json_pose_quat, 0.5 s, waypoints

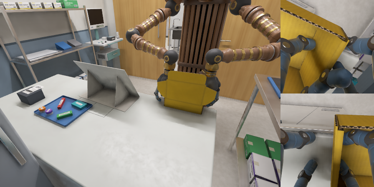R 651 -85 21, 0 -6 -100, 67 74 -4, 62, tips 0 -43 179, 41 2 178, -2 38 177, -43 0 179. L 635 151 40, 0 0 -100, -95 31 0, 0, tips 0 45 178, 41 -2 183, 0 26 113, -29 0 181. Base. Camera 1441 143 549, -76 -40 -52, -45 89 -4
{"right": {"position": [0.651, -0.085, 0.021], "rotation": [0.010, 0.357, 0.934, -0.027], "gripper": 0.062, "thumb": [0.000, -0.043, 0.179], "index": [0.041, 0.002, 0.178], "middle": [-0.002, 0.038, 0.177], "ring": [-0.043, 0.000, 0.179]}, "left": {"position": [0.635, 0.151, 0.040], "rotation": [0.000, -0.588, 0.809, 0.000], "gripper": 0.000, "thumb": [0.000, 0.045, 0.178], "index": [0.041, -0.002, 0.183], "middle": [0.000, 0.026, 0.113], "ring": [-0.029, 0.000, 0.181]}, "base": [0.000, 0.000, 0.000]}

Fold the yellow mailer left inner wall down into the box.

{"right": {"position": [0.649, -0.091, 0.000], "rotation": [0.020, 0.357, 0.932, -0.052], "gripper": 0.065, "index": [0.053, -0.001, 0.184], "middle": [0.004, 0.042, 0.180]}, "left": {"position": [0.635, 0.152, 0.039], "rotation": [-0.001, -0.587, 0.809, 0.001], "index": [0.033, 0.009, 0.184], "middle": [0.000, 0.025, 0.113], "ring": [-0.007, 0.000, 0.175]}}
